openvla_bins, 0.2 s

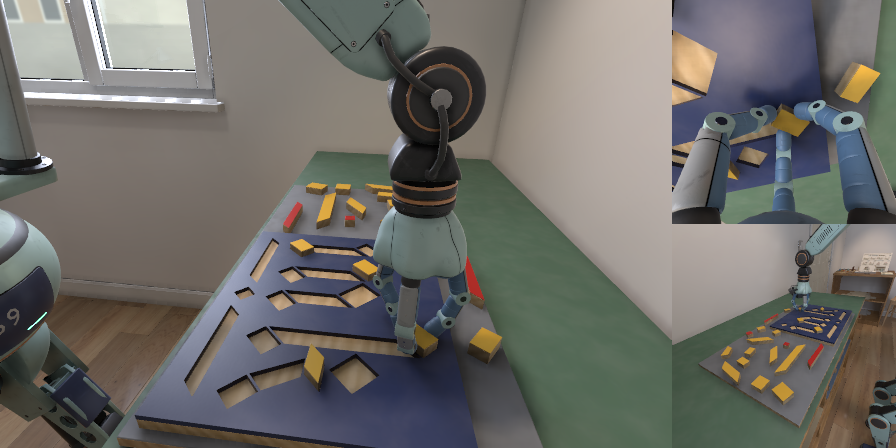R 88 119 405, 3 91 41, 61 31 -73, 24, tips 0 -17 145, 19 10 146, -18 10 146. Base. Camera 324, 2 -90 -43

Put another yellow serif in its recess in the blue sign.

128 128 128 128 128 128 15 128 128 128 129 128 129 128 128 128 128 128 128
